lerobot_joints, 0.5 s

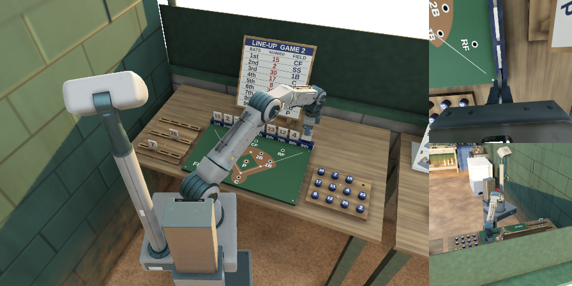R joints 44 56 -4 61 4 64 -116, 522 -478 913, 0 0 -100, 93 -37 0, 5. Torso joints 526. Base. Camera -600 -130 1990, 70 7 -71, 4 -100 -5
{"j1.pos": 43.9, "j2.pos": 55.7, "j3.pos": -4.3, "j4.pos": 60.9, "j5.pos": 4.0, "j6.pos": 63.8, "j7.pos": -116.4, "grip.pos": 5, "t1.pos": 525.5, "forward.pos": 0.0, "left.pos": 0.0, "turn_left.pos": 0.0}

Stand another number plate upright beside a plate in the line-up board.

{"j1.pos": 43.9, "j2.pos": 56.9, "j3.pos": -4.2, "j4.pos": 60.6, "j5.pos": 3.9, "j6.pos": 62.6, "j7.pos": -116.3, "grip.pos": 0, "t1.pos": 525.5, "forward.pos": 0.0, "left.pos": 0.0, "turn_left.pos": 0.0}
